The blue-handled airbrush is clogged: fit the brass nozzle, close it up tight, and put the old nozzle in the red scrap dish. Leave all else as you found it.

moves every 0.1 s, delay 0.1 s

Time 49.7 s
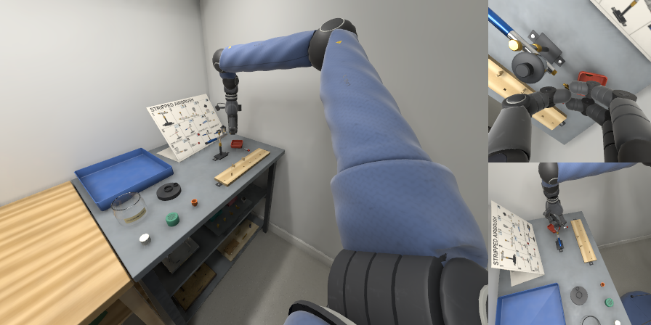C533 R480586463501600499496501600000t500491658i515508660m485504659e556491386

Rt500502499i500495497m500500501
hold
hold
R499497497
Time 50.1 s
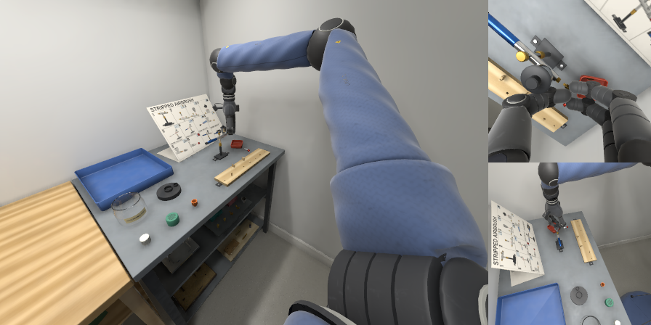C533 R478586462501600499496501600000t500491659i515508660m485505660e556491386

R498496496m500499499
R498496495
R498497496t500503498i500494496m500498498
R498498496
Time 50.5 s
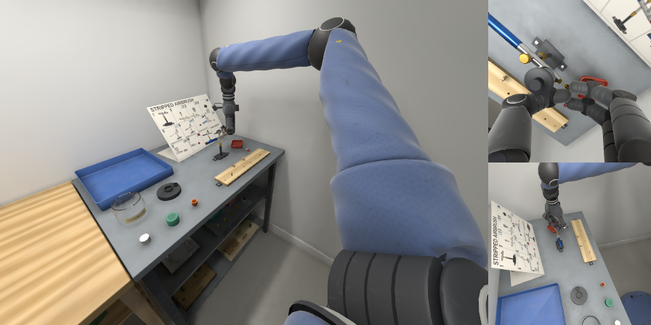C533 R478585461501600499496501600000t500491659i515508660m485505659e556490385

R498498496
R498499496
R498498496t500502499i500495497m500500501
R498498496
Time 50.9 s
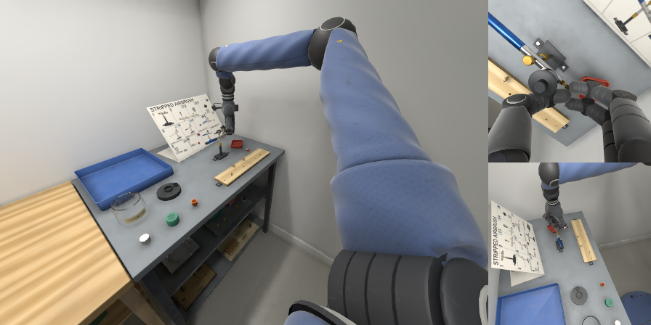C533 R477585460501600499496501600000t500491658i515508660m485504659e556490385

R498498496
R497498496m500500499
hold
hold
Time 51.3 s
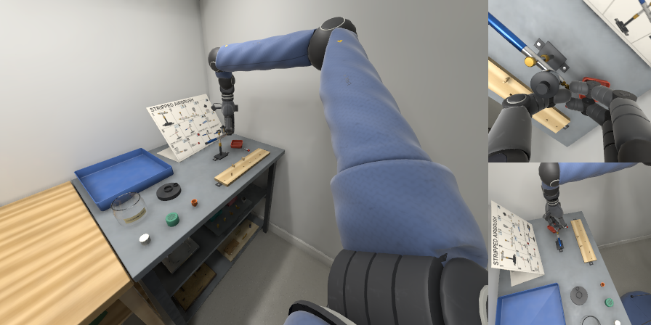C533 R477585459501600499496501600000t500491658i515508660m485505659e556490385

Rm500499500
hold
Rt500501500
hold
R498498496
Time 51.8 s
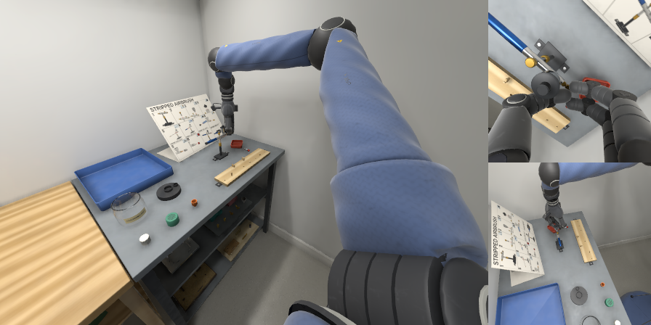C533 R477585459501600499496501600000t500491658i515508660m485505659e556490385

R498498495
R497498495
hold
R497498496
